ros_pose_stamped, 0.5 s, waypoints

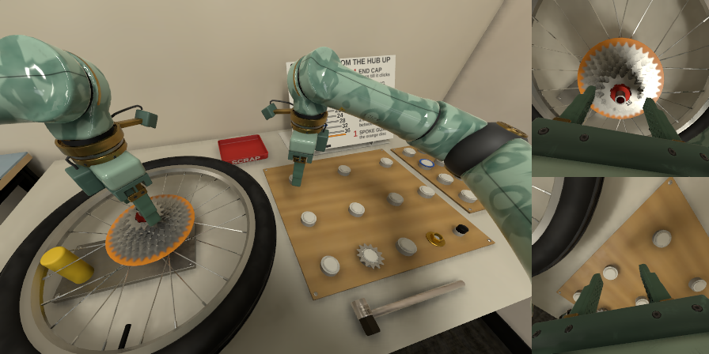R 528 -184 130, 0 1 -100, 87 -50 -1, 57. L 478 146 160, 0 1 -100, -77 -64 -1, 74. Base. Head -14 43. Camera 206 -20 442, 71 -18 -68, -25 -97 0
right_pose: {position: {x: 0.5276, y: -0.1837, z: 0.1295}, orientation: {x: -0.866, y: -0.500, z: -0.003, w: 0.006}}
right_gripper: {position: 0.0566}
left_pose: {position: {x: 0.4782, y: 0.1465, z: 0.1604}, orientation: {x: -0.905, y: 0.425, z: 0.000, w: 0.003}}
left_gripper: {position: 0.0737}
base: {forward: 0.0000, left: 0.0000, turn_left: 0.000}
head: {pan: -0.248, tilt: 0.751}

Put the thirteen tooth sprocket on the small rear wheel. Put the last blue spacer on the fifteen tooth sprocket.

right_pose: {position: {x: 0.5482, y: -0.3302, z: 0.1094}, orientation: {x: -0.866, y: -0.500, z: -0.005, w: 0.003}}
right_gripper: {position: 0.0596}
left_pose: {position: {x: 0.4244, y: 0.0517, z: 0.1794}, orientation: {x: -0.905, y: 0.425, z: 0.001, w: 0.004}}
base: {forward: 0.0000, left: 0.0001, turn_left: 0.000}
